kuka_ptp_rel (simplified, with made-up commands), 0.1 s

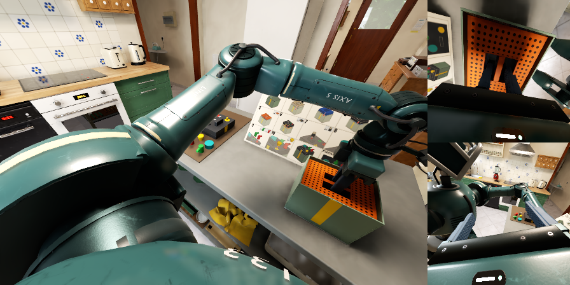R joints 58 29 -6 107 135 -88 137, 332 -126 423, -36 93 -7, 86 36 36, 110. L joints 108 11 -107 81 -70 81 -15, 485 10 130, 0 0 -100, -98 -18 0, 27. Torso joints 356. Base. Head 48 39. Camera 87 64 455, 52 58 -63, 74 -67 0

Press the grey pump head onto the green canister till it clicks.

L: PTP_REL {A1 0.62, A2 -0.02, A3 0.53, A4 -0.40, A5 0.52, A6 0.89, A7 -0.25}
